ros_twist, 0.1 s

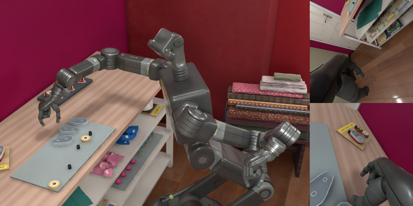R 638 -134 896, -2 10 -99, 98 21 0, 33, tips 15 14 124, 15 80 125, 6 43 74, -10 40 66, -21 39 60. L -121 464 921, 10 40 -91, -97 26 0, 12, tips 15 -27 124, 16 -65 126, 7 -44 74, -10 -40 66, -21 -39 59. Base. Camera 401 1533 1941, -13 -85 -51, -99 16 -1

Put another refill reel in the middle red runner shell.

right_twist: {linear: {x: -0.017, y: 0.242, z: 0.000}, angular: {x: 0.09, y: 0.00, z: 0.08}}
right_gripper: {position: 0.033}
right_thumb: {thumb_x: 0.000, thumb_y: 0.000, thumb_z: 0.000}
right_index: {index_x: 0.000, index_y: 0.000, index_z: 0.000}
right_middle: {middle_x: 0.000, middle_y: 0.000, middle_z: 0.000}
right_ring: {ring_x: 0.000, ring_y: 0.000, ring_z: 0.000}
right_little: {little_x: 0.000, little_y: 0.000, little_z: 0.000}
left_twist: {linear: {x: 0.000, y: 0.000, z: 0.000}, angular: {x: 0.00, y: 0.00, z: 0.00}}
left_gripper: {position: 0.012}
left_thumb: {thumb_x: 0.000, thumb_y: 0.000, thumb_z: 0.000}
left_index: {index_x: 0.000, index_y: 0.000, index_z: 0.000}
left_middle: {middle_x: 0.000, middle_y: 0.000, middle_z: 0.000}
left_ring: {ring_x: 0.000, ring_y: 0.000, ring_z: 0.000}
left_little: {little_x: 0.000, little_y: 0.000, little_z: 0.000}
cmd_vel: {linear: {x: 0.000, y: 0.000}, angular: {z: 0.00}}
